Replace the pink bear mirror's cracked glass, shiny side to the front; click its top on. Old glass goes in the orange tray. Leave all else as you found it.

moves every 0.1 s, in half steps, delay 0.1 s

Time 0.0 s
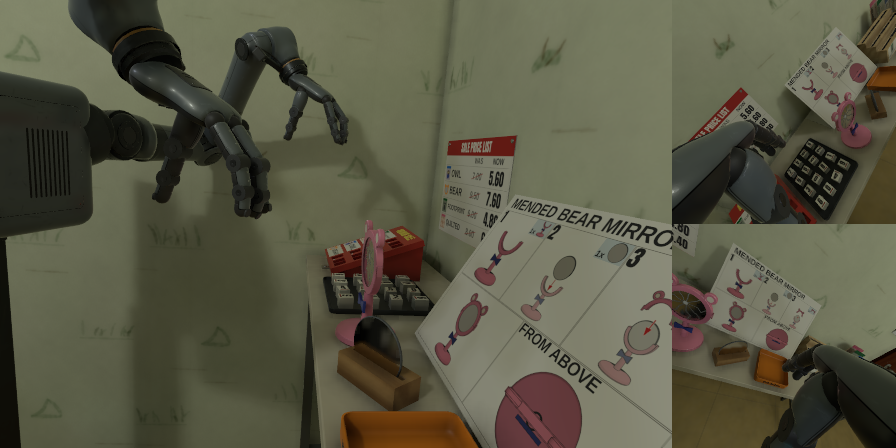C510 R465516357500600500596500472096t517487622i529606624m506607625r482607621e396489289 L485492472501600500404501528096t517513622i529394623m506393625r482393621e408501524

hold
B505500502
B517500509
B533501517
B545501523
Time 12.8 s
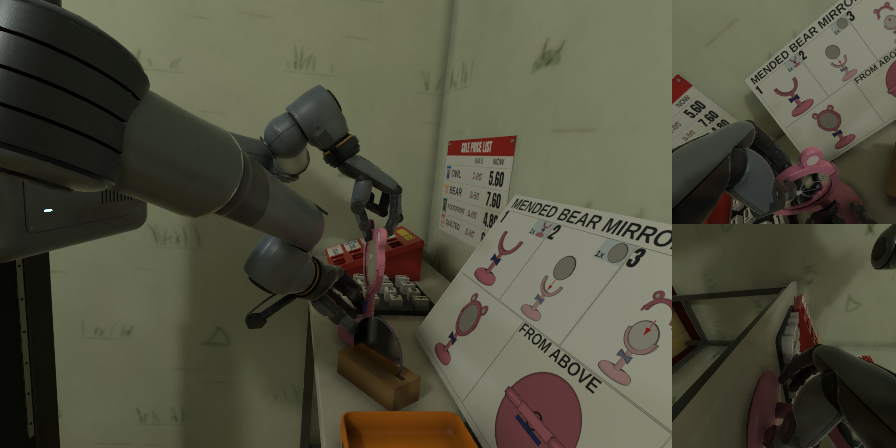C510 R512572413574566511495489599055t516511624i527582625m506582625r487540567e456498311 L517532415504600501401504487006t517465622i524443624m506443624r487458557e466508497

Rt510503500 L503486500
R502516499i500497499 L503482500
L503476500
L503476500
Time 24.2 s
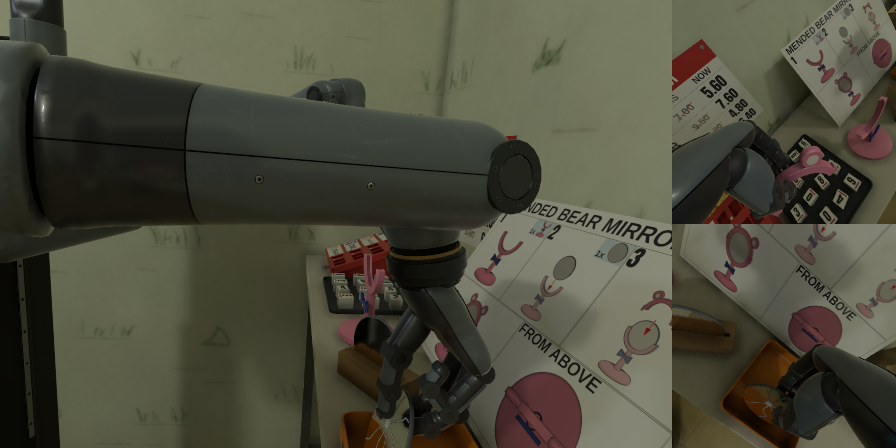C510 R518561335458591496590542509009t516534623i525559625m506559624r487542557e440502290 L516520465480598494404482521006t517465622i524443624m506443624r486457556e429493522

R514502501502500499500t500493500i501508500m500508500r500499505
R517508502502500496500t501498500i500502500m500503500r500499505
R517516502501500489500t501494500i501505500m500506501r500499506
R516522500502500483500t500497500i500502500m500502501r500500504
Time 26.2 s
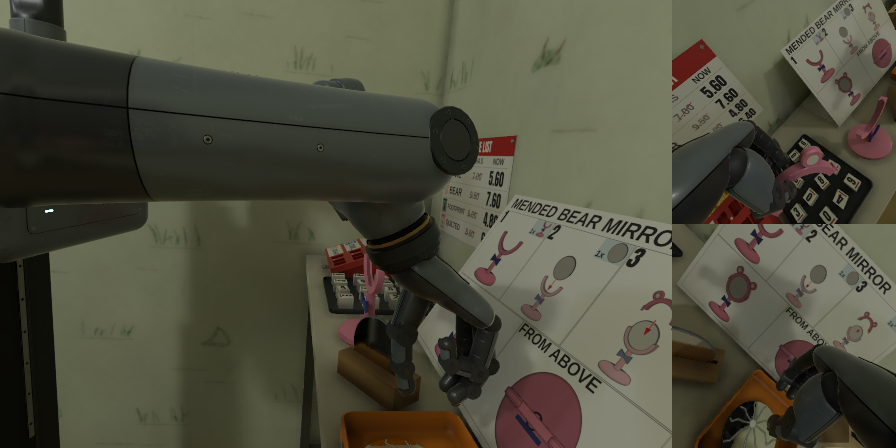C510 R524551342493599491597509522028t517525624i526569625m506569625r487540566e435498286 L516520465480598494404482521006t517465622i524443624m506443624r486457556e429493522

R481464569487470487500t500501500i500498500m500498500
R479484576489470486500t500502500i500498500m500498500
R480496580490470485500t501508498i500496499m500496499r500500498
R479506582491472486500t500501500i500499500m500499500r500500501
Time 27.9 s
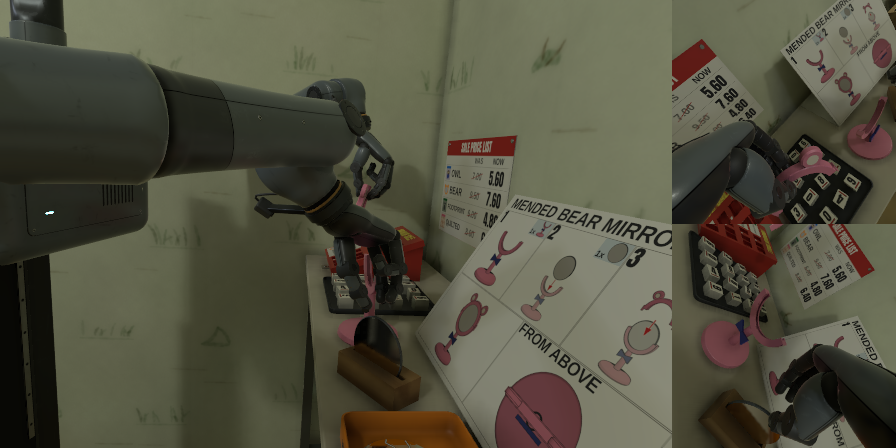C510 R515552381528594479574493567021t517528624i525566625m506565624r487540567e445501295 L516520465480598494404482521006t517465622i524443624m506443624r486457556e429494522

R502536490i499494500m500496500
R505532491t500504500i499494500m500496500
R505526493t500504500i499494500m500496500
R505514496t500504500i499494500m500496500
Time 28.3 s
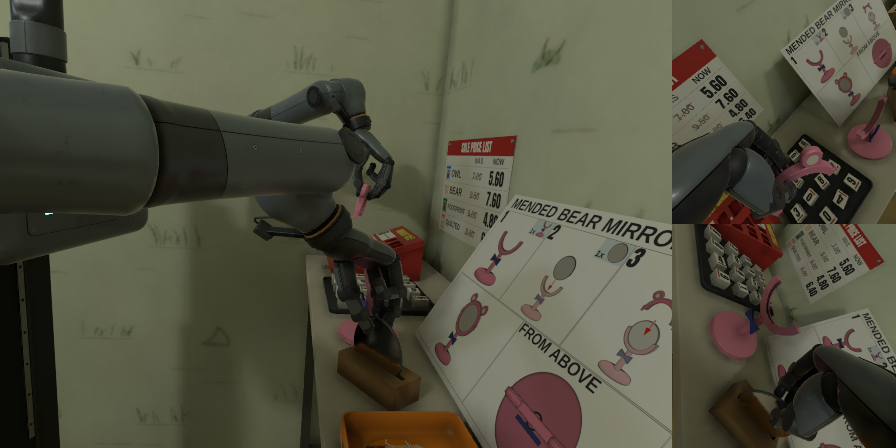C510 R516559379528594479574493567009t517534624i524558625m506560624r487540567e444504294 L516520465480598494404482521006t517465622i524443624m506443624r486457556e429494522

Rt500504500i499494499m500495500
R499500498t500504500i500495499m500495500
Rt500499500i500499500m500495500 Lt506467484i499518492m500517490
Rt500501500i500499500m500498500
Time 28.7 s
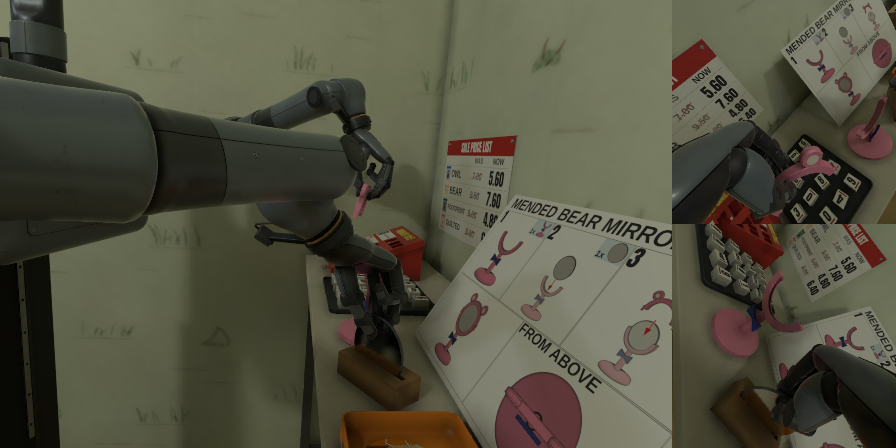C510 R516559379528594479574493567002t517536624i524554625m506554625r487540567e444504294 L516520465480598494404482521006t517465622i524442624m506443624r486457556e429494522

Rt501507498i500496499m500499499r500500499
Rt501514495i499493497m500497497r500500497
Rt502517494i499491497m500495497
R500496500i499491496m500494497r500500497
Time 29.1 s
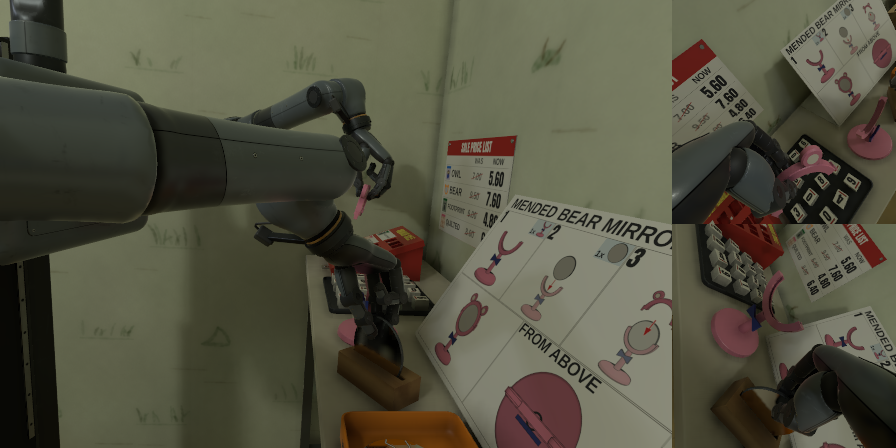C510 R516559379528594479574493567000t517538623i524554625m506554624r487540564e444504294 L516520465480598494404482521006t518465622i524442624m506443624r486457556e429494522

R500478500r500500497
R500458500500502500500r500500497
R498440501501504502500r500500497
R498426501504508502500
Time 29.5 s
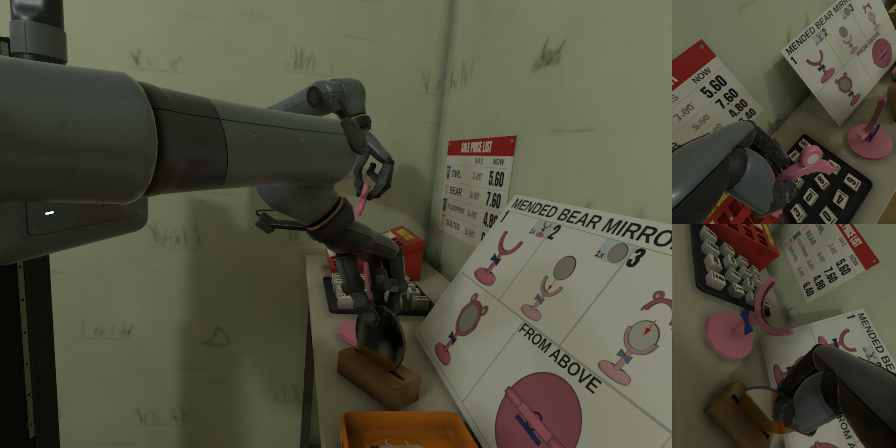C510 R516551379527594479575493566000t517538623i524554625m506554624r487540561e444500294 L516520465480598494404482521006t518465622i524442624m506443624r486457556e429494522

R500410500508514504500r500501497
R503400500512520508500
R503400507513524510500
R502408522515526509500r500501498
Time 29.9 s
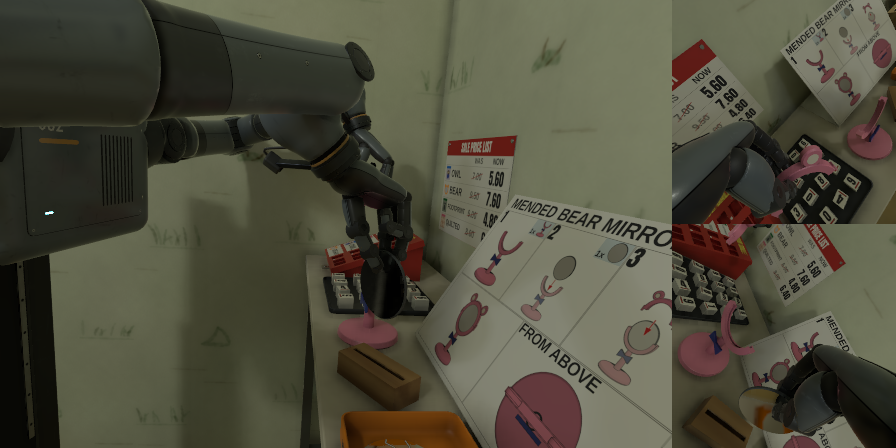C510 R516531379520597484584492554000t517538623i524553625m506554624r487541558e445492295 L516520465481598494404482521006t518465622i524442624m506443624r486457556e429494522

R503438552516528507500
R506468580516528507500
R507488597516528507500 Lt504468484
R508496602517528505500e548498587
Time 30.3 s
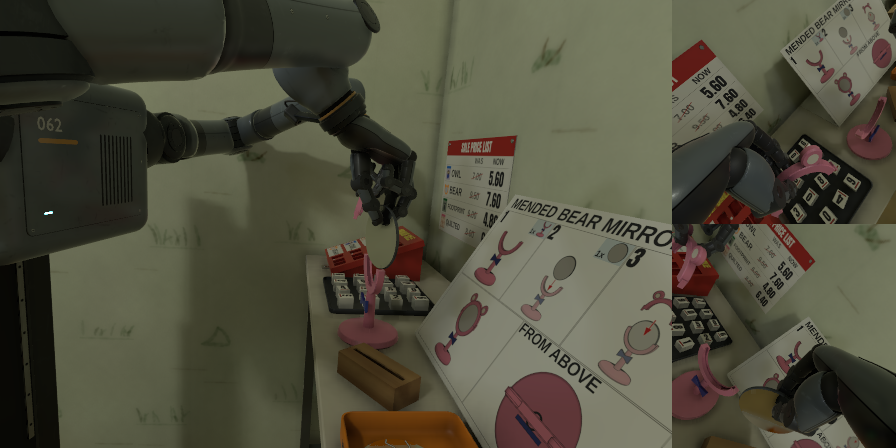C510 R517522395511599493594492534000t517538623i524553625m506554624r486542556e454488309 L516520465481598494404482521006t518465622i524442624m506443624r486457556e429494522

R506500596515526503500
R503502583514522501500
R502514553510512500500
R500522523504504499500
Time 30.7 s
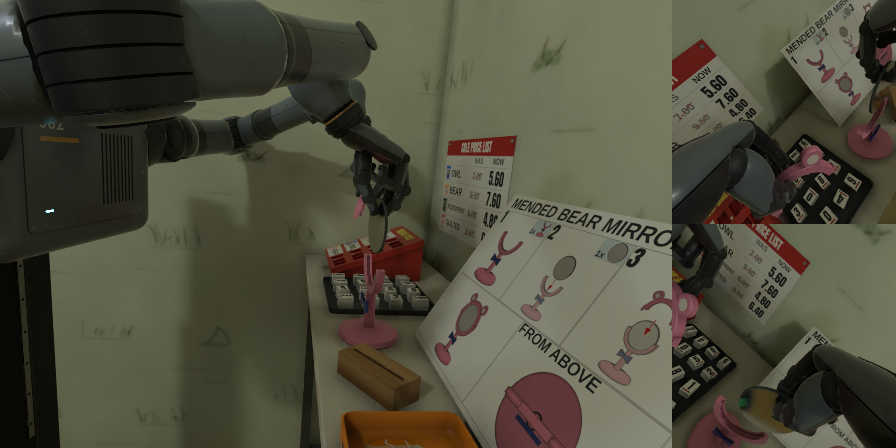C510 R518523413508600501598492518000t517538623i524553625m506554624r486542556e461488324 L516520465481598494404482521006t517465622i524442624m506443624r486457556e429494522

R500516503
R500506497
hold
hold
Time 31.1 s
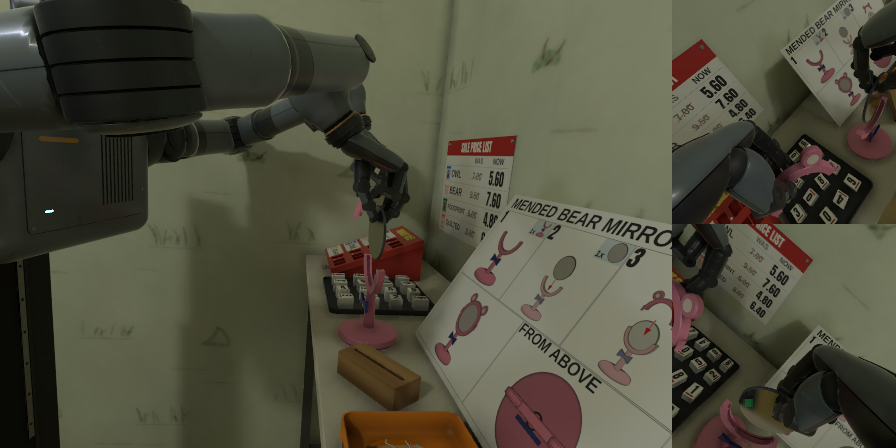C510 R518525413508600502598491517000t517538623i524553625m506554624r486542556e461489324 L516520465480598494404482521006t517465622i524442624m506443624r486457556e429494522

R500516503502504499500
R500532503502508499500
R498536501499506498500
R500530500
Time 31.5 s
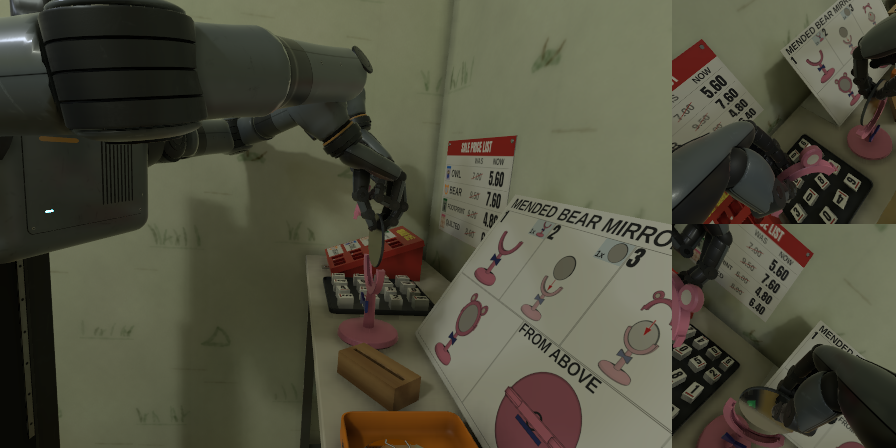C510 R518531414509600501599491514000t517538623i524553625m506554624r486542556e461491325 L516520465480598494404482521006t517465622i524442624m506443624r486457556e429494522

R500518500
hold
hold
hold
R499500498501502502500
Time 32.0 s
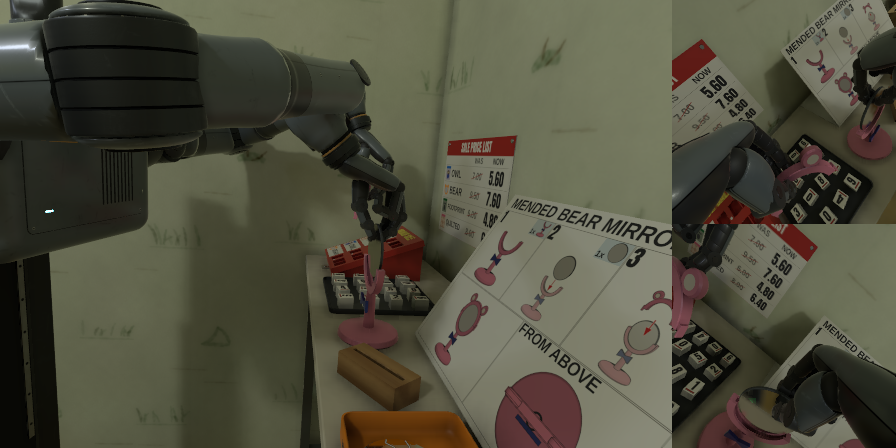C510 R518533414510600501599490514000t517538623i524553625m506554624r486542556e461492325 L516520465480598494404482521006t517465622i524442624m506443624r486457556e429494522

R499502498
R500506497
R500510497
R500512500
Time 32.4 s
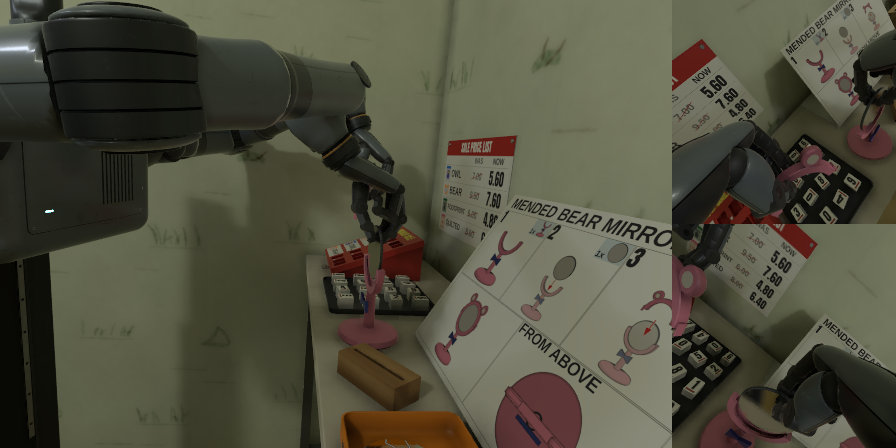C510 R518535414509600501599491513000t517538623i524553625m506554624r486542556e461492324 L516520465480598494404482521006t517465622i524442624m506443624r486457556e429494522

R498514501
R498516501
R500516500
hold
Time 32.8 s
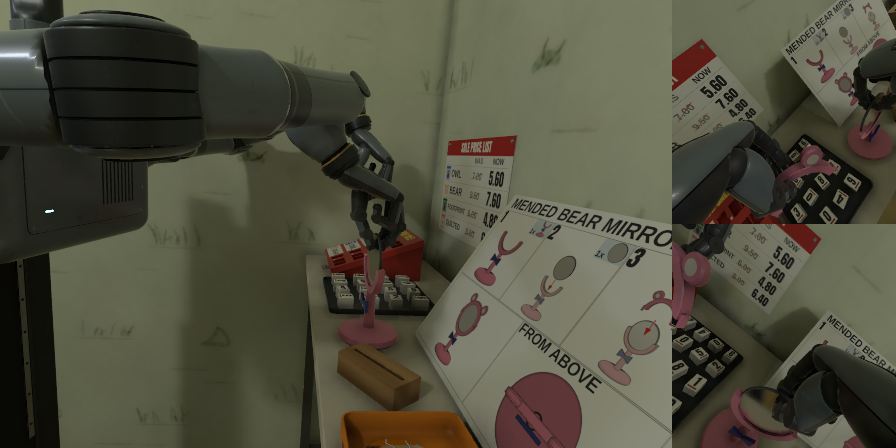C510 R518538414509600502599491513000t517538623i524553625m506554624r486542556e461494324 L516520465480598494404482521006t517465622i524442624m506443624r486457556e429494522

R499502498
R499500498
hold
Rt502511496i499493497m500496498
R500498500t501504499i500498499m500499499
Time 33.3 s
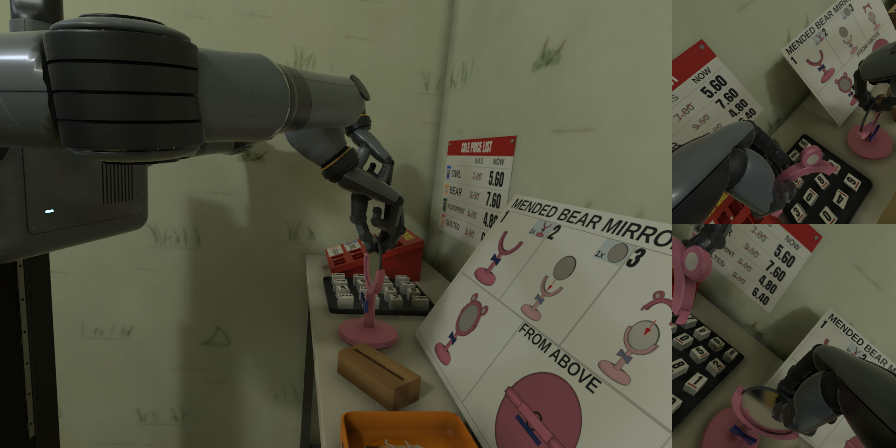C510 R518538414509600502599491513000t517538623i524554625m506554624r486542556e461494324 L516520465481598494404482521006t517465622i524442624m506443624r486457556e429494522

Rt500499500i500501500m500501500
Rt500499500i500501500m500501500
Rt500498500i500502500m500502500
Rt500498500i500502500m500502500
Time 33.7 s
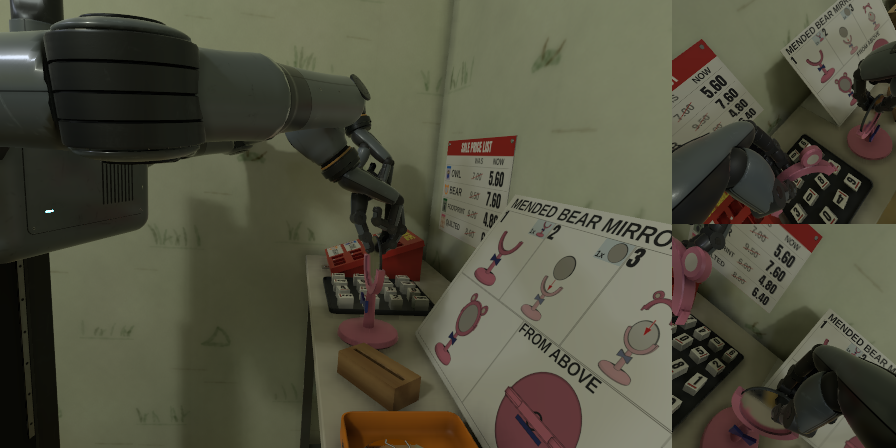C510 R518538414509600501599491513004t517536623i524556625m506556624r486542556e461494324 L516520465480598494404482521006t517465622i524442624m506443624r486457556e429494522

R500496500t500495500i501507500m500506500r500499502
R500480500t500494500i501509500m500508500r500499505
R499462498r500498506e500492500
R501446489501500502500t500497500m500504501r500499506
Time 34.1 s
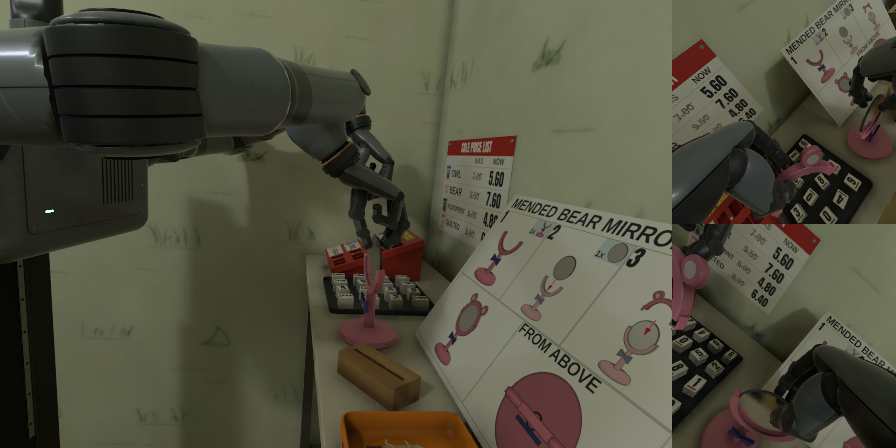C510 R518534414509600501599491513017t517530623i525564625m506564624r487541561e461493324 L516520465480598494404482521006t517465622i524442624m506443624r486457556e429494522

R504444473505498503500r500499505 L499500496
R515460442509496505500 L502496477500496497500
R522484416516494507500r500500502 L506492454502492493500
R526496402519492508500 L510490430505490491500e534486488
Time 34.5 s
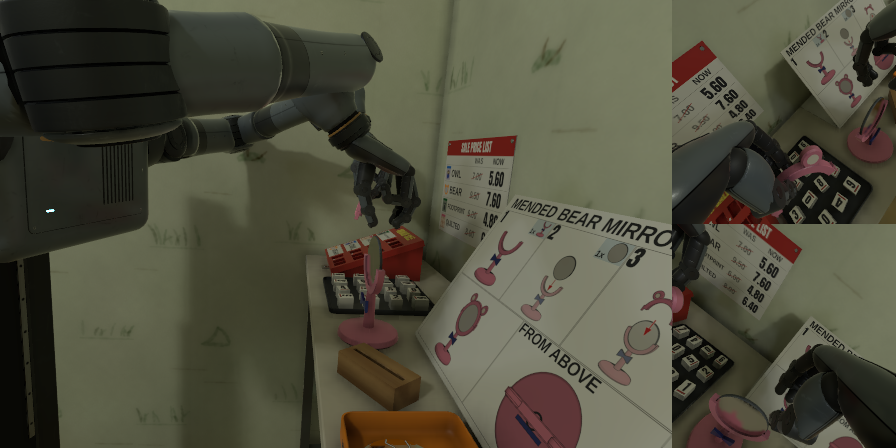C510 R521526403505599509599493515020t517529623i525565625m506565625r487540566e457492314 L516519461483598494403484518006t517465622i524442624m506443624r486457556e430491521

R525498397518492509500 L511490412504486489500e560516479
R525498400519492510500 L509490400503484487500
R524498406519492510500 L506492397504482486500
R523498411518494509500 L501494393506482485500
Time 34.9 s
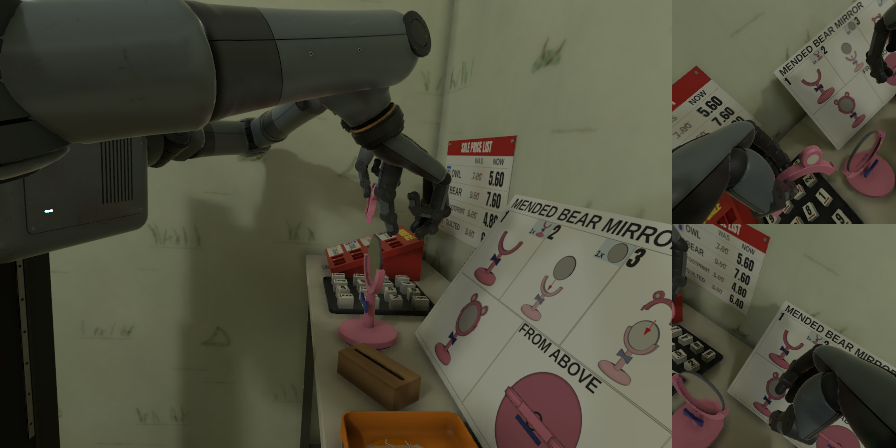C510 R526525381497597523598498520020t517529623i525565625m506565625r487540566e448499298 L519518440492600496400492506006t517465622i524442624m506443624r486457556e447497514

R521498421515496506500 L495496393506484485500
R515498439512496506500 L493498400504484486500t503468483m500516491
R510498458508496504500 L492502411503486487500
R505500481 L495510443501492492500
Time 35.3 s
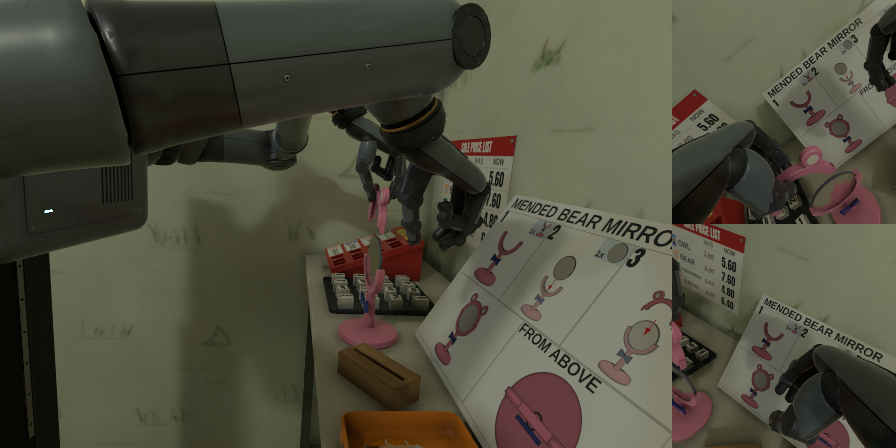C510 R529525367493595532597499523020t517529623i525565625m506565625r487540566e442502293 L518517418503600499400503493006t516464622i524442624m506443624r486457556e465502499

L497516474502496496500
L498512494
hold
R500500500 L499502498
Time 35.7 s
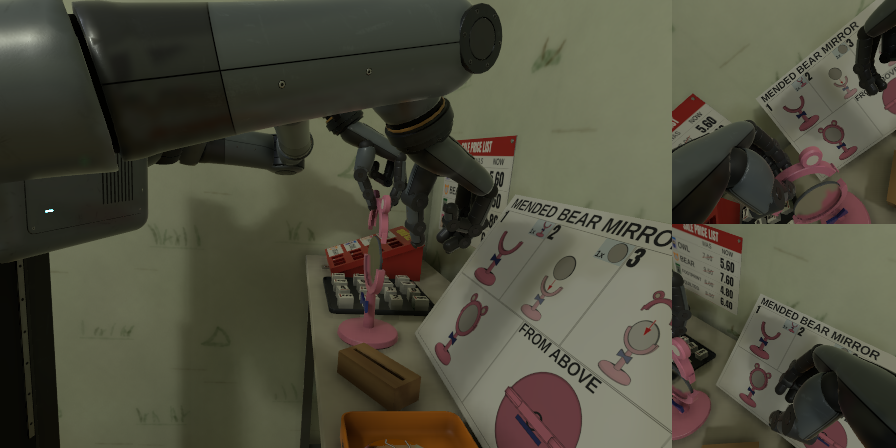C510 R529525367493595532597500523020t517529623i525565625m506565625r487540566e442503292 L518519415505600500400505491006t516464622i524442624m506442624r486457556e467503496

hold
L500500500
hold
hold
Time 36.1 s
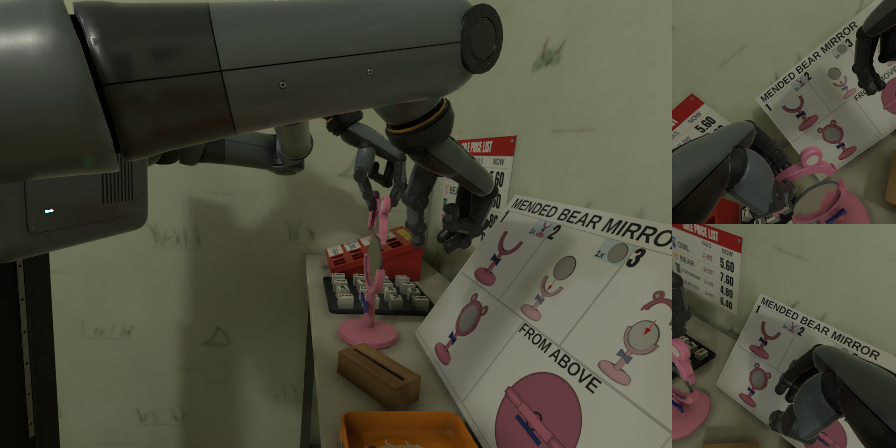C510 R529525367493595532597500523020t517529623i525565625m506565625r487540566e442503293 L518520414505600500400505491006t516464622i524442624m506442624r486457556e467503496

L500500503
hold
Lt505468484m500517490
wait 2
L500512503499496498500
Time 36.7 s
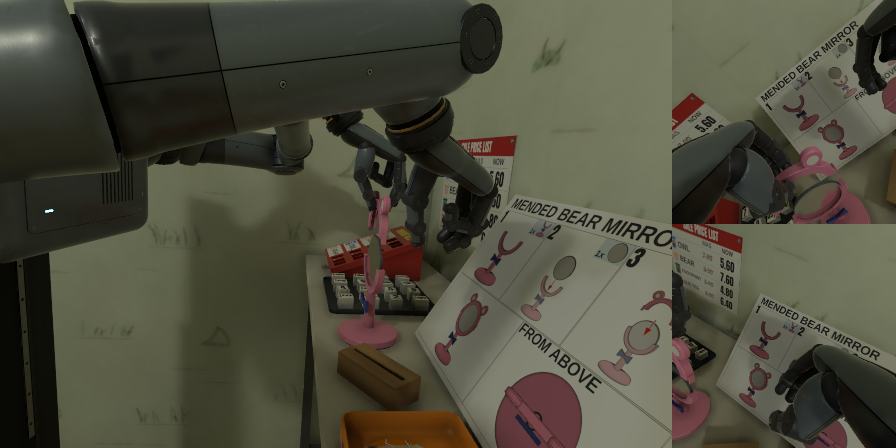C510 R529525367493595532597500523020t517529623i525565625m506565625r487540566e442503293 L518520415505600500400505492006t516464622i524442624m506442624r486457556e467503496

L498526504497494497500
L498530504497494497500
L500528503
L498524501
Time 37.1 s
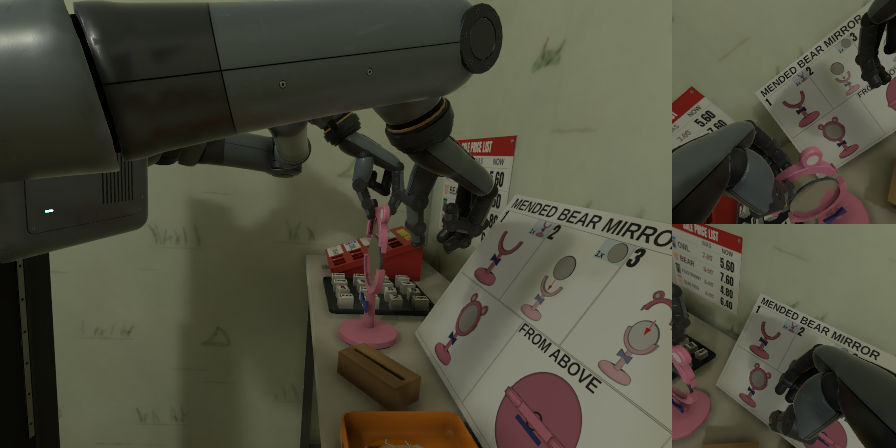C510 R529525367493595532597500523020t517529623i525565625m506565625r487540566e442503293 L518525415506600498401506488006t516464622i524442624m506442624r486457556e465506498

L497522500
L500512500
hold
L500500500
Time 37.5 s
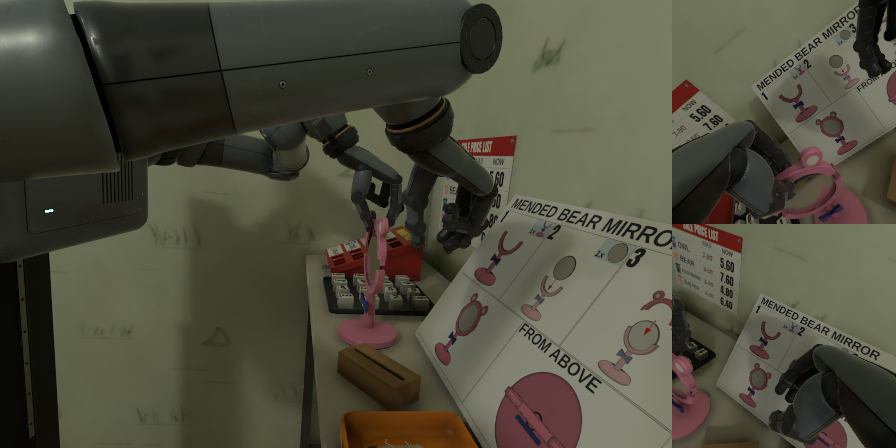C510 R529525367493595532597500523020t517529623i525565625m506565625r487540566e442503293 L518529415507600498401506488006t516464622i524442624m506442624r486457556e465507498

Lt506468484
hold
hold
L499498498
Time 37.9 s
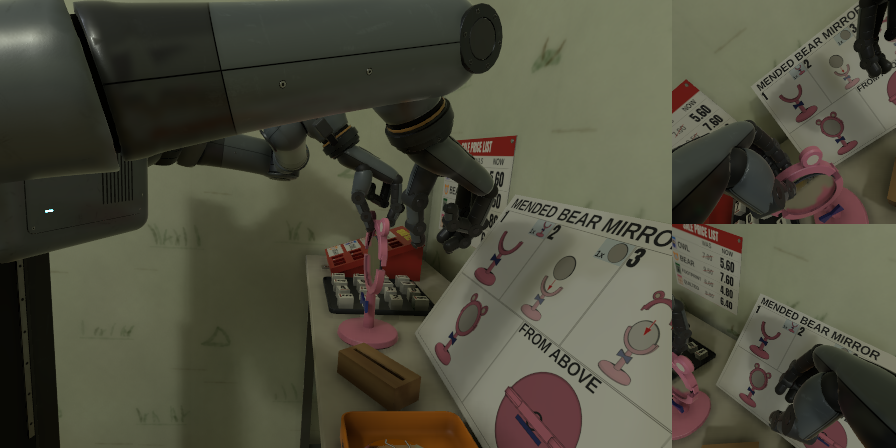C510 R529525367493595532597500523020t517529623i525565625m506565625r487540566e442503293 L518529415507600498401506488006t517464622i524442624m506443624r486457556e465507498

hold
L499500498
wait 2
L498500501499502498500
L498500501499504498500
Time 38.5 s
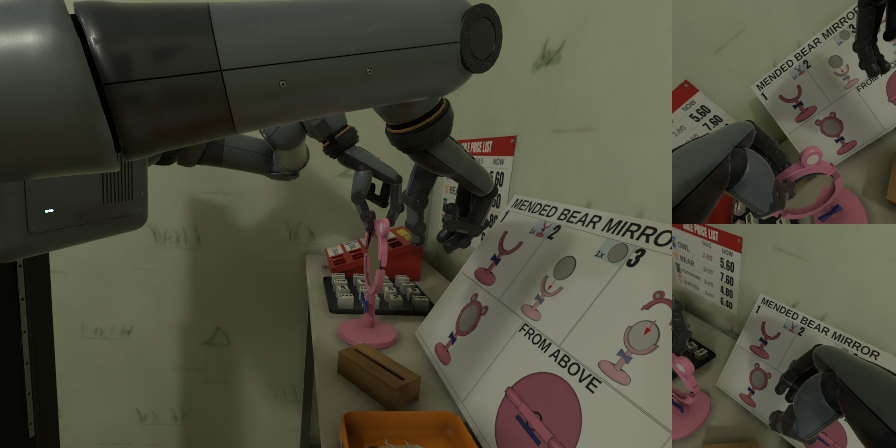C510 R529525367493595532597500523020t517529623i525565625m506565625r487540566e442503293 L517529415507600498401507488006t517464622i524442624m506443624r486457556e465508498

L500506500499504498500
L501514502
L501518502e495498507
L500516500
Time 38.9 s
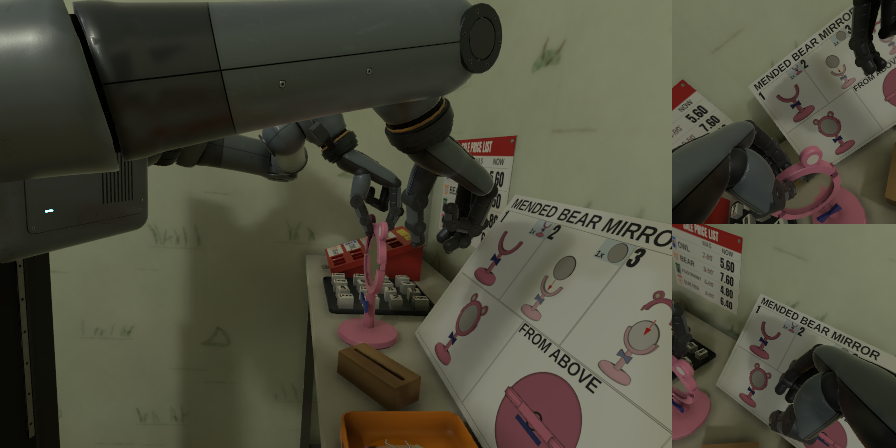C510 R529525367493595532597500523020t517529623i525565625m506565625r487540566e442503293 L517531415508600497401507490006t517464622i524442624m506443624r486457556e463508500

L497510500
hold
L500500500
hold
hold
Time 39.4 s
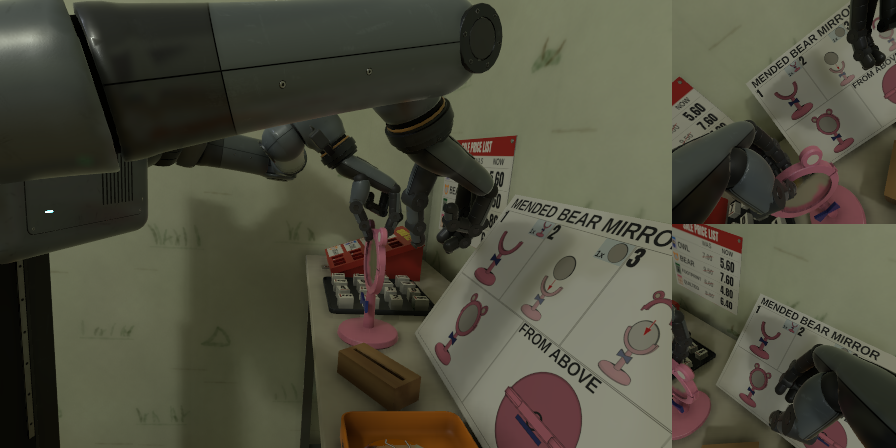C510 R529525367493595532597500523020t517529623i525565625m506565625r487540566e442503293 L517533415508600497401507490006t517464622i524442624m506443624r486457556e463508500

L500508500
L500518500
L500524500
L500526500t505472486i499518492m500515493
